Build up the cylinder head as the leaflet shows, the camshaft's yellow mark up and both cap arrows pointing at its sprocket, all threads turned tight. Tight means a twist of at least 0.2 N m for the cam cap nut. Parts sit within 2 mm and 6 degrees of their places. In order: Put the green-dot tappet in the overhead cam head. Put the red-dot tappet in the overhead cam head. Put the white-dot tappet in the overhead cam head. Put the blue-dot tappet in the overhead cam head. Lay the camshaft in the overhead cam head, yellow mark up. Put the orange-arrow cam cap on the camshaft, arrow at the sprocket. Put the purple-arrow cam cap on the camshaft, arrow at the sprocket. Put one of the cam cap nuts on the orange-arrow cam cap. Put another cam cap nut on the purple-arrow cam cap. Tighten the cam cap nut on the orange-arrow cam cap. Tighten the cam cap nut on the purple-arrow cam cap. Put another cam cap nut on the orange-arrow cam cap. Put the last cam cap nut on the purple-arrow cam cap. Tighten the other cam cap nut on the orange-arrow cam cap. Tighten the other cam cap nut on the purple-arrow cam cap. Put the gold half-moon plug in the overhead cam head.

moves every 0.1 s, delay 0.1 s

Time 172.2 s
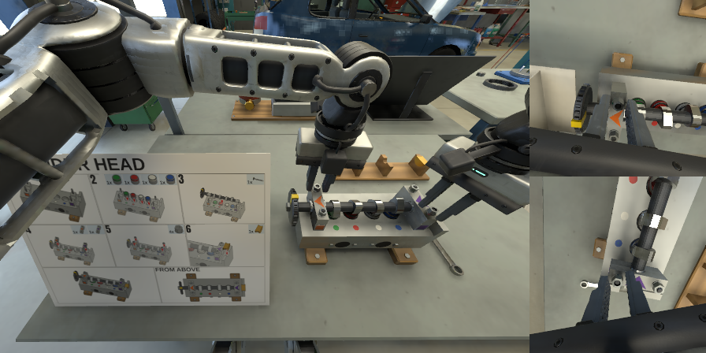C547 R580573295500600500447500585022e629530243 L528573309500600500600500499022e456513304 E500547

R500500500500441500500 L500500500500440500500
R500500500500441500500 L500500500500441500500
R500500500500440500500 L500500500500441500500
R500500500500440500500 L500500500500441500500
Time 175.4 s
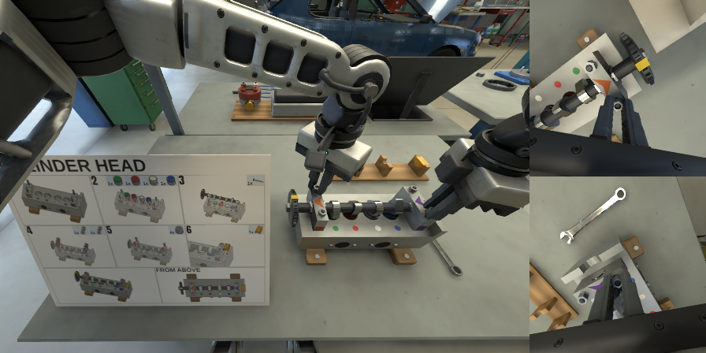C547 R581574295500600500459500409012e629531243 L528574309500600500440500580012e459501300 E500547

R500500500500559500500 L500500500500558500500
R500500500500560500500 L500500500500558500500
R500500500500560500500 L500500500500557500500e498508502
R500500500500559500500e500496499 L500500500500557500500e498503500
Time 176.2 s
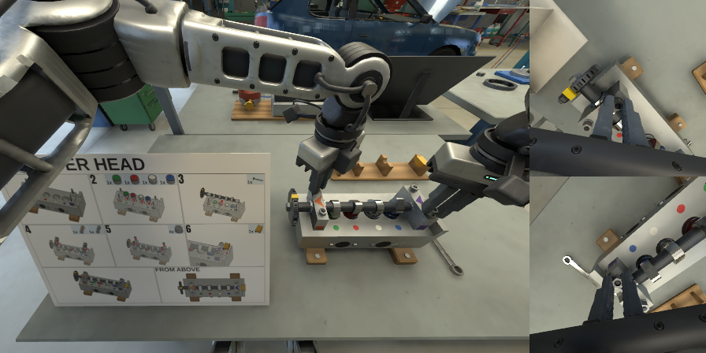C547 R581573295500600500424500565012e629530242 L528573309500600500592500540012e457510303 E500547

R500500500500559500500 L500500500500557500500
R500500500500559500500 L500500500500558501500
R500500500500560500500 L500500500500558501500
R500500500500560500500 L500500500500557500500
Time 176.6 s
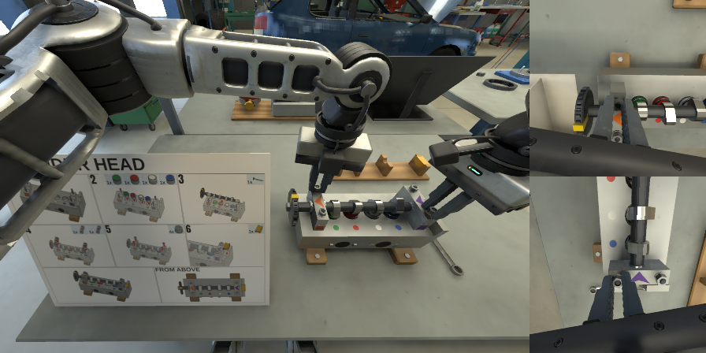C547 R581573295500600500501500600012e629530242 L528573309500600500591500458012e456514304 E500547

R500500500500555500500 L500500500500557500500
R500500500500535500500 L500500500500557500500
L500500500500554500500
L500500500500534500500
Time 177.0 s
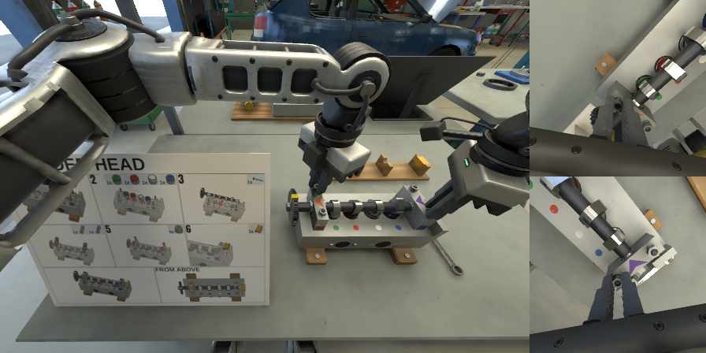C547 R581573295500600500551500586012e629530242 L528573309500600500540500408012e456516305 E500547

L500500500500513500500
hold
hold
R500500500500500500510 L500500500500500500510
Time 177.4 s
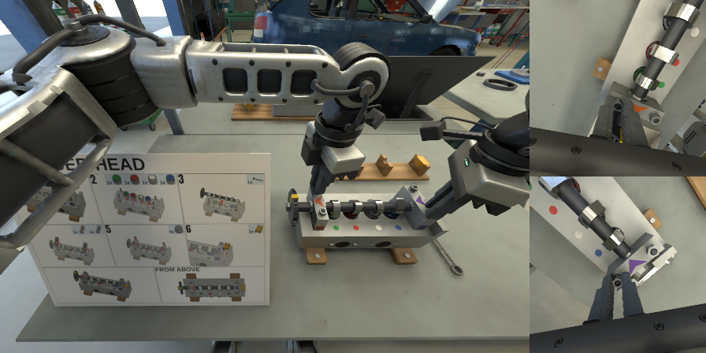C547 R581574295500600500551500586012e629530242 L528573309500600500520500402012e456518305 E500547

hold
hold
hold
R500500500500496500500 L500500500500495500500
R500500500500476500500 L500500500500475500500
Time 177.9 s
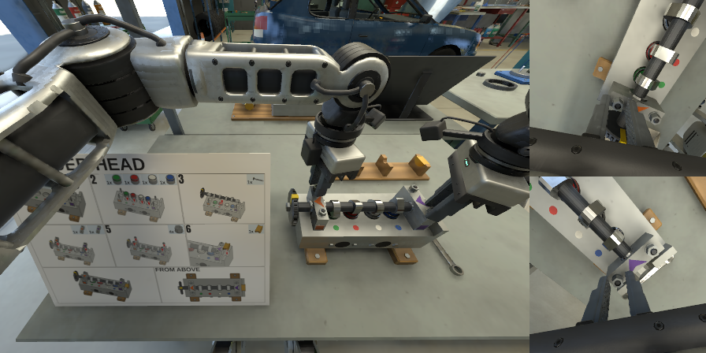C547 R581574295500600500551500586022e629530242 L528573309500600500520500402022e456518305 E500547

R500500500500454500500 L500500500500454500500
R500500500499443500500 L500500500500444500500e501490498
R500500500500441500500 L500500500500441500500
R500499500500441500500 L500500500500440500500
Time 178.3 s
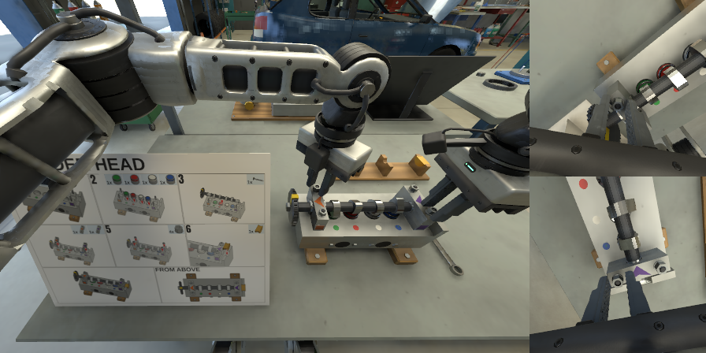C547 R581573295500600499487501599022e629530242 L528573309500600500576500436022e456514304 E500547

R500499500500441500500 L500500500500441500500
R500500500500440500500 L500500500500441500500
R500501500500440500500 L500500500500441500500
R500500500501441500500 L500500500500440500500
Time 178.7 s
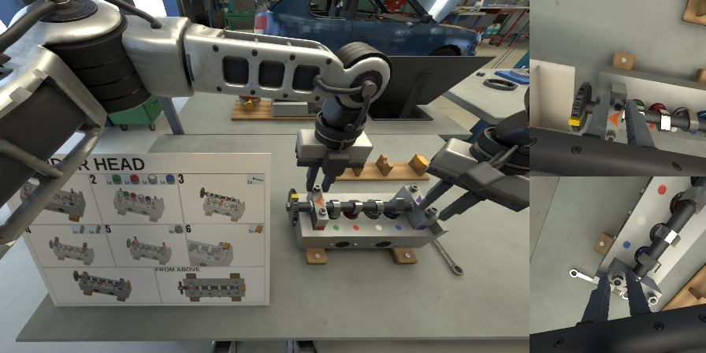C547 R581573295500600499422500563022e629530243 L528573309500600500600500507022e457512304 E500547

R500500500500441500500e500496499 L500500500500440499500e501489497
R500500500500441500500 L500500500500441500500
R500499501500441500500 L500499500500441500500
R500501500500440500500 L500500500500441500500
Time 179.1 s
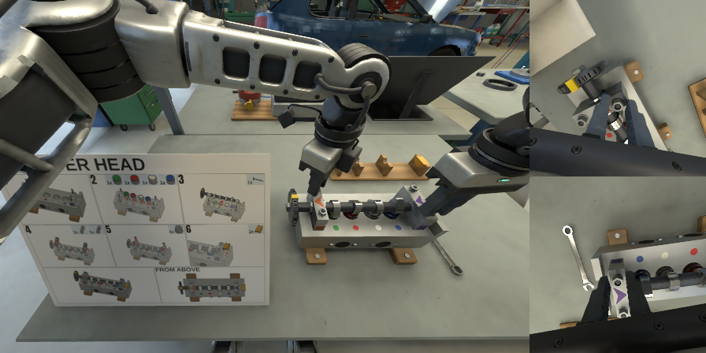C547 R581573295500600500404500471022e629530243 L528574309499600500550500587022e458507302 E500547

R500500500500440500500 L500500500500441500500
R500500500500441500500 L500500499500441500500
R500500500500441500500 L500499500500440500500e503486494
R500500500500441500500 L500500500500440500500
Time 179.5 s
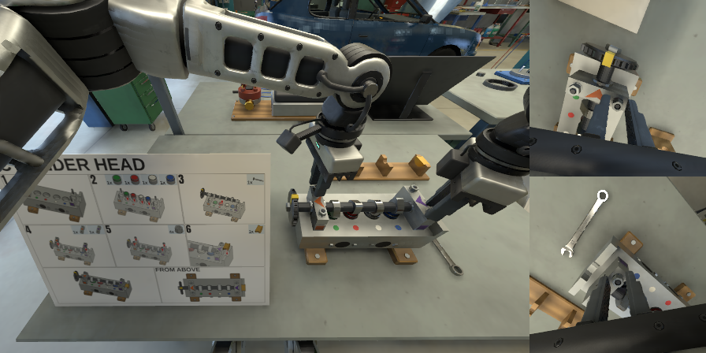C547 R581574295501600500461500408022e629530243 L528573309500600500466500594022e458503300 E500547

R500500500500441500500 L500500500501441500500
R500500500500441500500 L500500500500441500500
R500500500500440500500 L500500500500441500500
R500500500499440500500 L500500500500441500500
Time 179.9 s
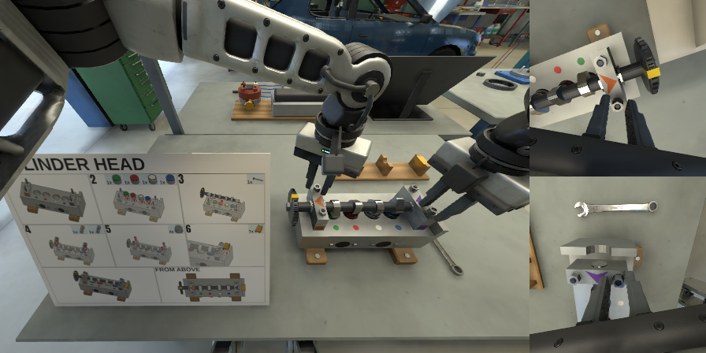C547 R581573295500600501546500411022e629530242 L528573309500600500406500534022e460497298 E500547

R500500500499441500500 L500500500500441500500
R500500500500441500500 L500500500500441500500e508484489
R500500500500444500478 L500500500500445500478
R500500500500465500500 L500499500500465500500
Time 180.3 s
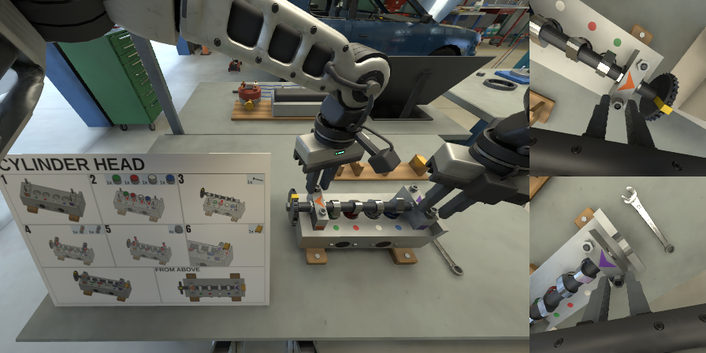C547 R581573295500600500597500477021e629530243 L528573309500600500413500451021e463491293 E500547

R500500500500487500500 L500500500500487500500
hold
R500500500500504500500 L500500500500504500500
R500500500500525500500 L500500500500524500500
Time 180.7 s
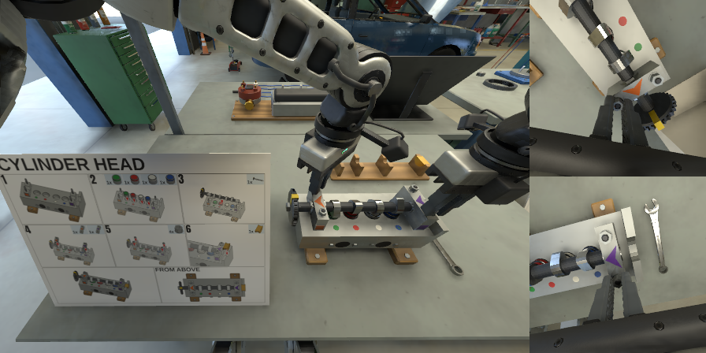C547 R581573295500600500600500498013e629530243 L528573309500600500425500434012e463491293 E500547

R500500500500546500500 L500500500500546500500
R500500500500557500500 L500500500500557500500
R500500500500559500500 L500500500500559500500
R500500500500559500500 L500500500500559500500
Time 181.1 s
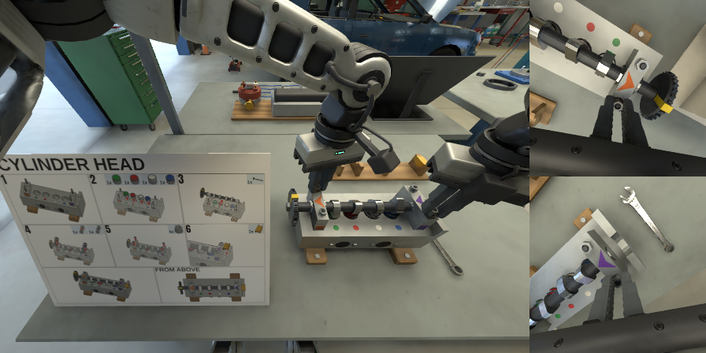C547 R581573295500600500584500446013e629530243 L528573309500600500401500483012e461495296 E500547

R500500500500559500500e501497500 L500500500500559500500
R500500500500560500500 L500500500500559500500
R500500500500560500500 L500500500500560500500
R500500500500560500500 L500500500500560500500
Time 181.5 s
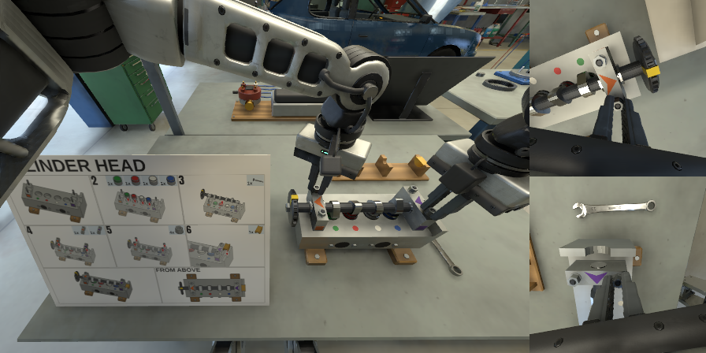C547 R581574295500600500512500401013e629531243 L528574309500600500423500564012e459501300 E500547

R500500500500559500500 L500500500500559500500
R500500500500559499500 L499500500500559500500
R500500500500559499500 L499500500500559500500
R500500500500560500500 L499500500500559500500
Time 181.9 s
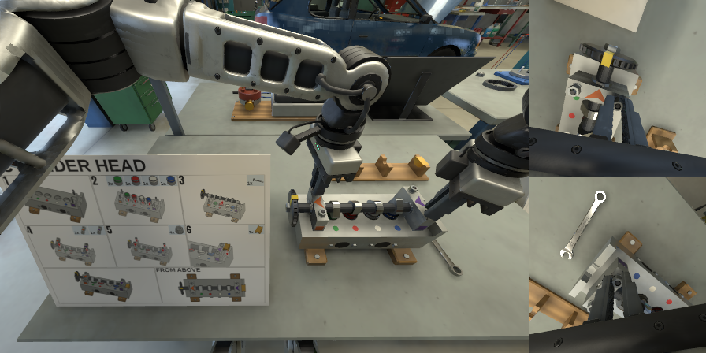C547 R581574295500600500432500427013e629531243 L528574309500600500500500600012e457507302 E500547

R500500500500560500500 L499500500500559500500e499508502
R500500500500559500500e500498500 L500500500500560501500e499504500
R500500501500559499500 L500500500500560501500
R500500501500560499500 L500500500500559500500
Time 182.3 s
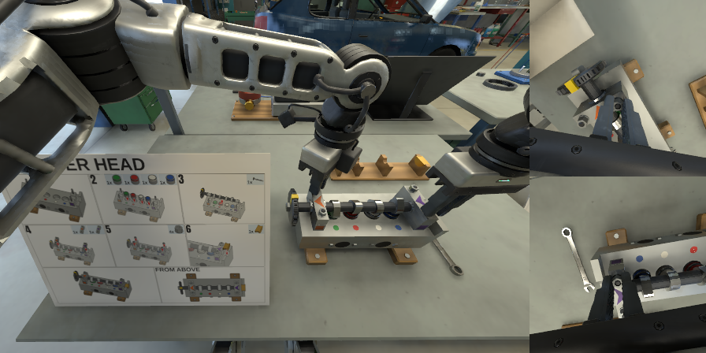C547 R581574294500600500400500505012e629530242 L528574309500600500577500564012e457509303 E500547

R500500500500560500500 L500500500500559500500
R500500500500559500500 L500500500500559500500
R500500500500559500500 L500500500500559500500
R500500500500560500500 L500500500500560500500
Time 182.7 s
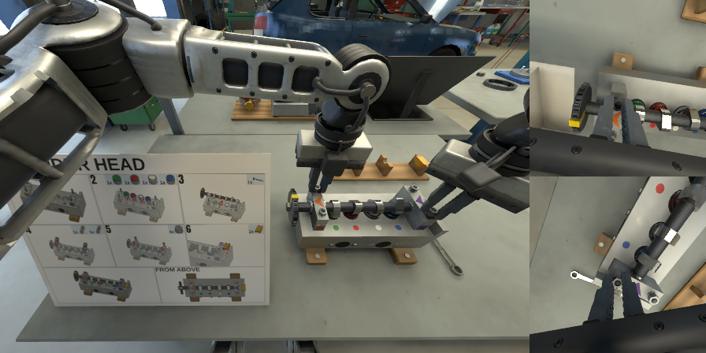C547 R581574294500600500440500580012e629530242 L528574309500600500598500482012e456513304 E500547

R500500500500560500500 L500500500500560500500
R500500500500559500500 L500500500500559500500
R500500500500555500500 L500500500500555500500
R500500500500535500500 L500500500500535500500
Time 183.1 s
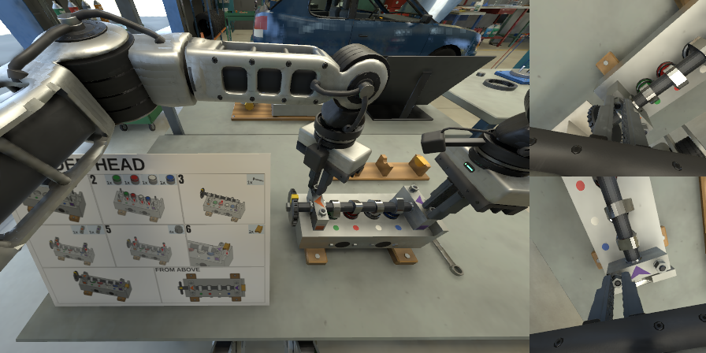C547 R580574295500600500533500595012e629530242 L528574309501600500540500409012e456518305 E500547

R500500500500513500500 L500500500500513500500
hold
hold
R500500500500500500510 L500500500500500500510
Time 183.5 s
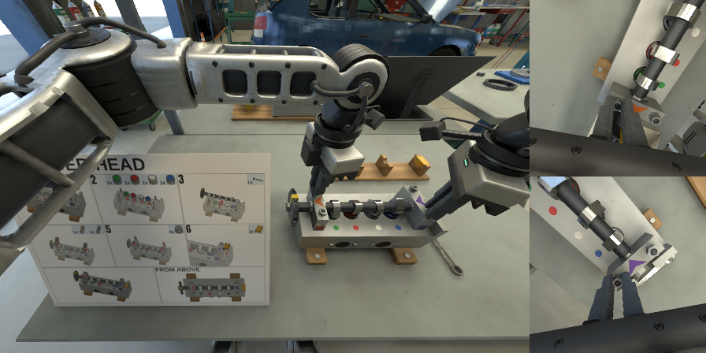C547 R581574295500600500552500586012e629530242 L528574309501600500520500402012e456518305 E500547

hold
hold
hold
R500500500500496500500 L500500500500496500500
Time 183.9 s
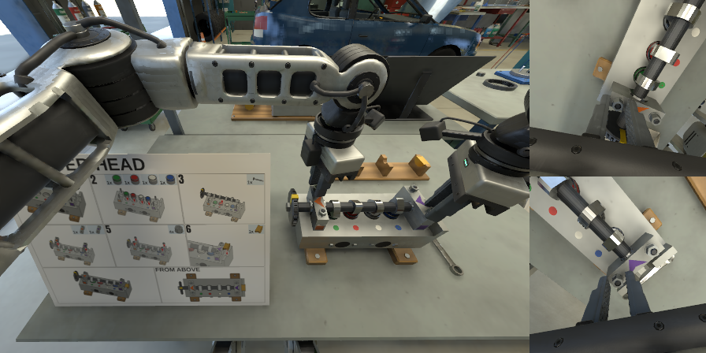C547 R581574295500600500552500586022e629530242 L528574309501600500520500402022e456518305 E500547

R500500500500476500500 L500500500500476500500
R500500500500454500500 L500500500500454500500
R500500500500443500500 L500500500500443500500e501490498
R500500500500441500500 L500500500500441500500
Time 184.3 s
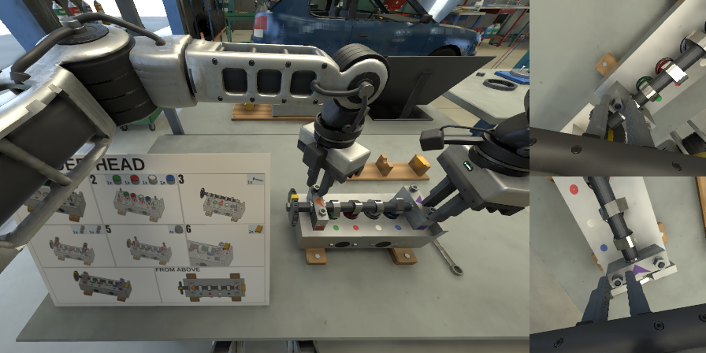C547 R581574295499600500499500600022e629530242 L528574309500600500569500428022e456516304 E500547

R500500500500441500500 L500499500500441500500
R500500500500440499500e501498500 L500500500500441500500
R500500500500440500500 L500500500500440500500
R500500500500441500500 L500500500500440500500
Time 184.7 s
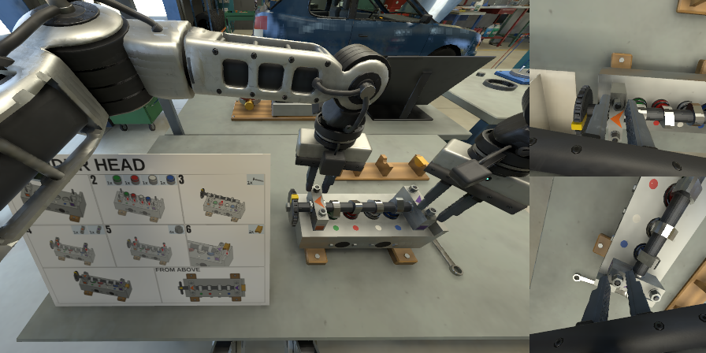C547 R581574295500600500422500563022e629531243 L528574309500600500600500507022e456513304 E500547

R500500500500441500500 L500500500500441500500
R500500500500440500500 L500500500500441500500
R500500500500441500500 L500500500500441500500
R500500500500441500500 L500500500500441499500
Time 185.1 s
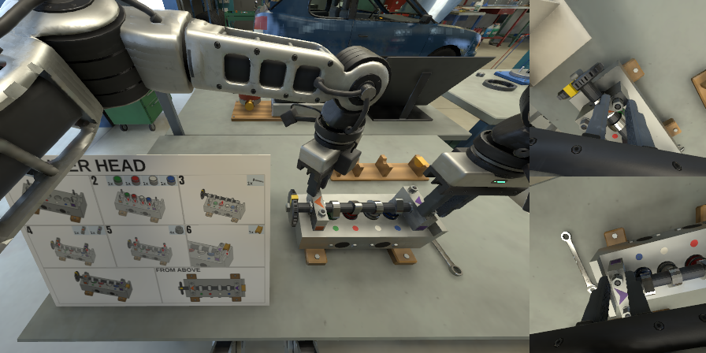C547 R581574295500600500402500481022e629531243 L528574309499600500559500581022e457510303 E500547

R500500500500441500500 L500500500500441499500e501489496
R500500500500440500500e500497498 L499500500500440500500e501493497
R500499500500440501500 L500499500500440500500e504488495
R500499500500441501500 L500500500500441500500
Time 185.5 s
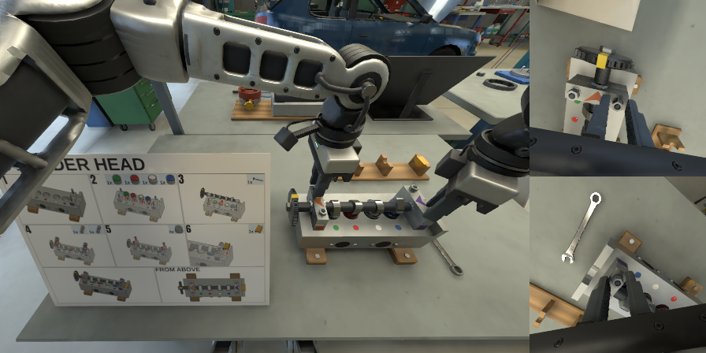C547 R581574295500600500452500413022e629530242 L528574309500600500476500597022e458505301 E500547

R500501500500441500500 L501500500500441500500
R500500500500441500500 L501500500500441500500
R500500500500441500500 L500500500500441500500e505485493
R500500500500441500500 L500500500500441500500
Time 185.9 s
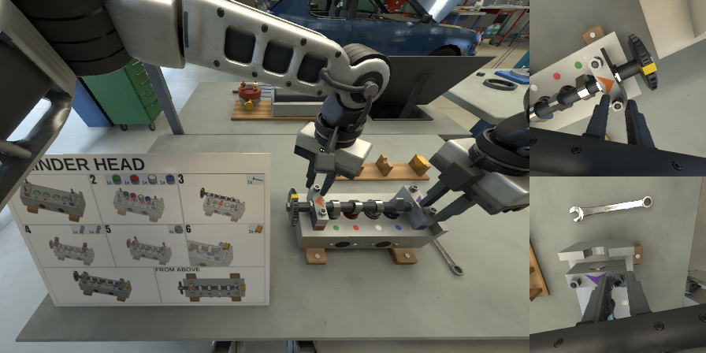C547 R580574295500600500525500403022e629530242 L528574309500600500416500554022e459501300 E500547

R500500500500440500500 L500500500500441500500
R500500500500440500500 L500500500500440500500
R500500500500441500500 L500500500500440500500
R500500500500445500478 L500500500500445500478
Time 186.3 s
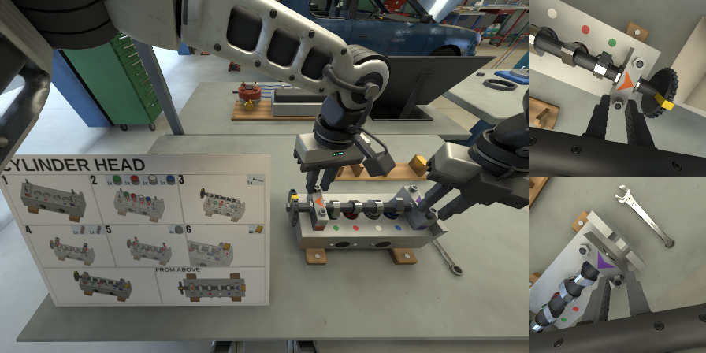C547 R581574295500600500590500457022e629530242 L528574309500600500405500470022e461495296 E500547

R500500500500465500500 L500499500500465500500
R500500500500487500500
hold
R500500500500504500500 L500499500500504500500
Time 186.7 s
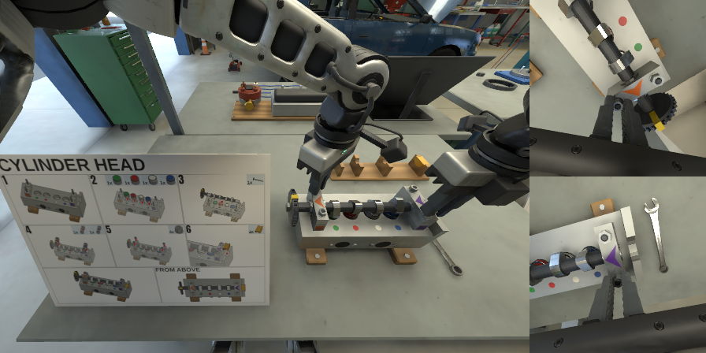C547 R581574295500600500600500498013e629530242 L528574309500600500426500433012e463492294 E500547

R500500500500524500500 L500499500500524500500
R500500500500546500500 L500500500500546500500
R500500500500557500500 L500500500500557500500
R500500500500559500500 L500500500500559500500
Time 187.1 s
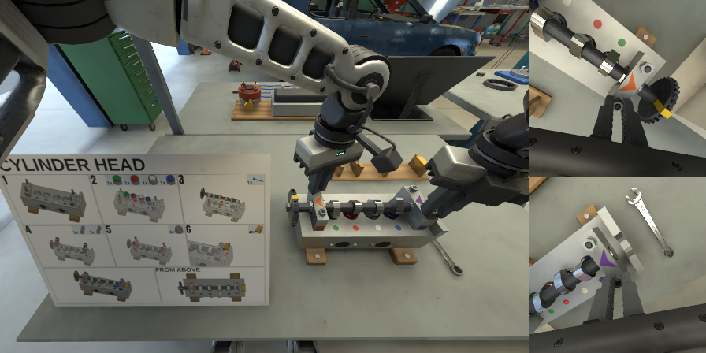C547 R581574295500600500589500455012e629530242 L528574309500600500404500472012e462494296 E500547

R500500500500559500500 L500500500500560500500
R500500500500559500500 L500500500500560500500
R500500500500560500500 L500500500500559500500e496510505
R500500500500560500500 L500500500500559500500
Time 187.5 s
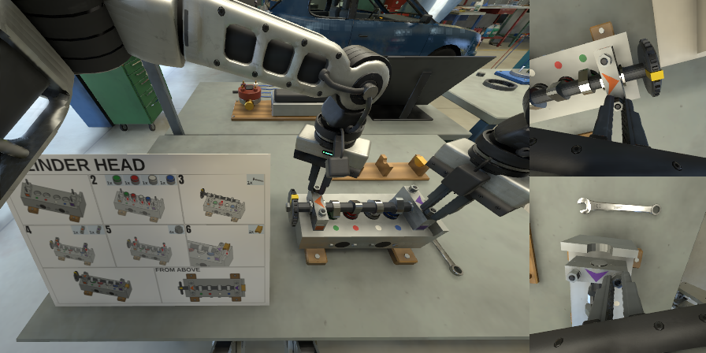C547 R581574295500600500512500401012e629530242 L528574309500600500424500565012e459501300 E500547

R500500500500559500500 L500500500500559500500
R500500500500559500500 L500500500500559500500
R500500500500560500500 L500500500500560500500
R500500500500560500500 L500500500500560500500
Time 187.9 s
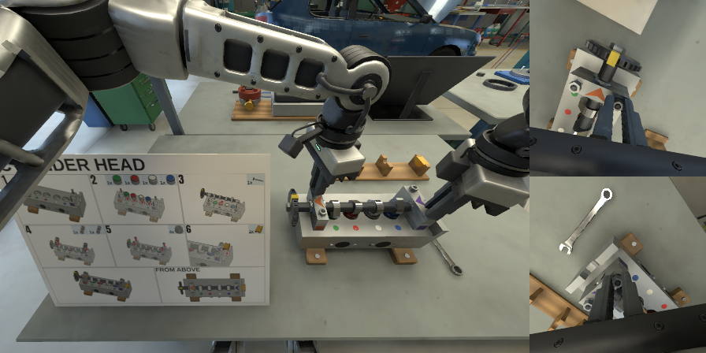C547 R581574295500600500431500427012e629531242 L528574309500600500501500600012e457507302 E500547

R500500500500559500500 L500500500500559500500
R500500500500559500500e500497500 L500500500500559500500
R500500500500559500500 L500500500500559500500
R500500500500559500500 L500500500500559500500
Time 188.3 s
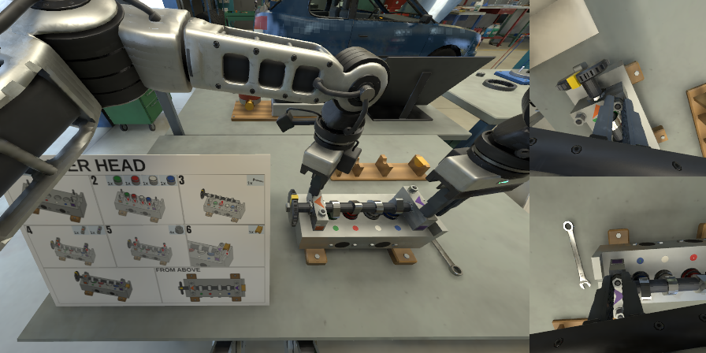C547 R581575295500600500400500505012e629531242 L528575309500600500577500564012e457512303 E500547

R500500500500560500500 L500500500500560500500
R500500500500560500500 L500500500500560500500
R500500500499559500500 L500500500500559501500
R500500500499559500500 L500500500500559501500
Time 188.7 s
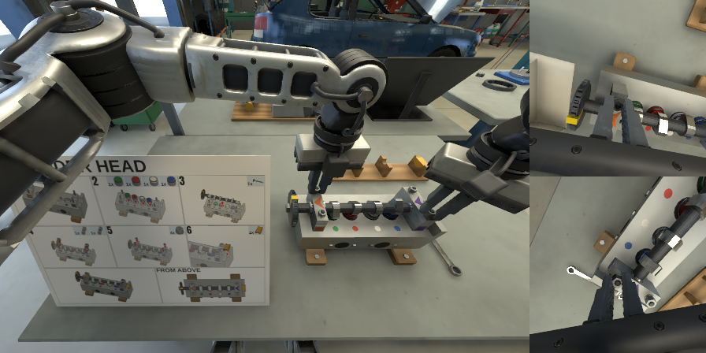C547 R581575295500600500440500580012e629531242 L528575309500600500598500482012e456515304 E500547

R500500500500559500500 L500500500500560500500
R500500500500559500500 L500500500500560500500
R500500500500560500500 L500500500500559500500
R500500500500556500500 L500500500500555500500
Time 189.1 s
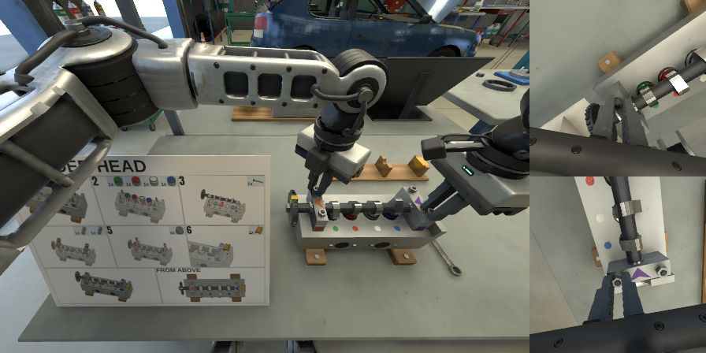C547 R581575295500600500512500599012e629531242 L528575309500600500558500419012e456518305 E500547

R500500500500535500500 L500500500500535500500
R500500500500513500500 L500500500500513500500
hold
hold
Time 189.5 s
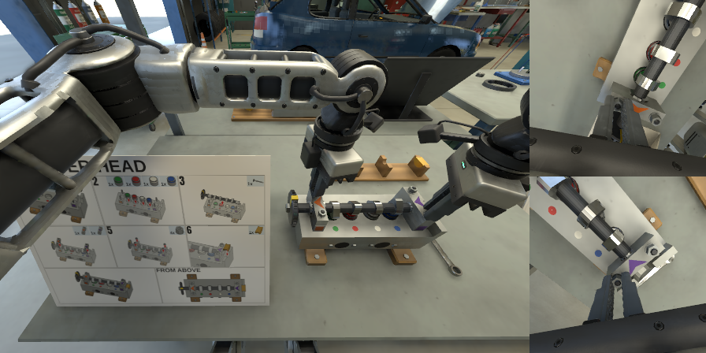C547 R581575295500600500552500585012e629531242 L528575309500600500520500402012e456519305 E500547

R500500500500500500510 L500500500500500500510
hold
hold
hold
R500500500500496500500 L500500500500496500500
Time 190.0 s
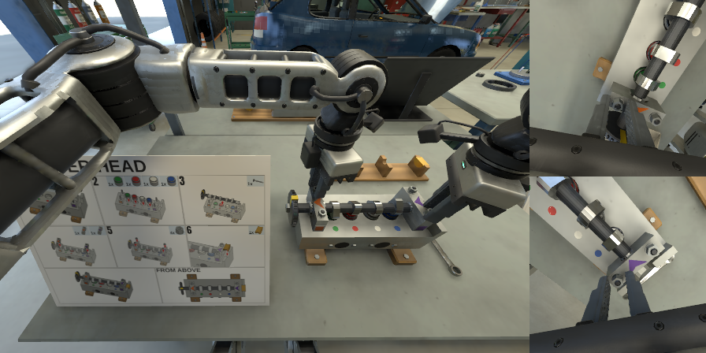C547 R581575295500600500552500585022e629531242 L528575309500600500520500402022e456519305 E500547

R500500500500476500500 L500500500500476500500
R500500500500454500500 L500499500500454500500
R500500500500443500500 L500499500500443500500
R500500500500441500500 L500500500500441500500
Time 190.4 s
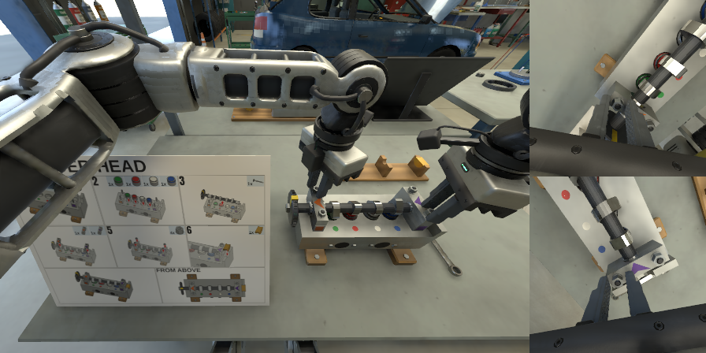C547 R581575295500600500520500598022e629531242 L528575309500600500552500414022e456519305 E500547

R500500500500440500500 L500500500500441500500
R500500500500440500500 L500500500500441500500
R500500500500441500500 L500500500500440500500
R500500500500441500500 L500500500500440500500e500491498
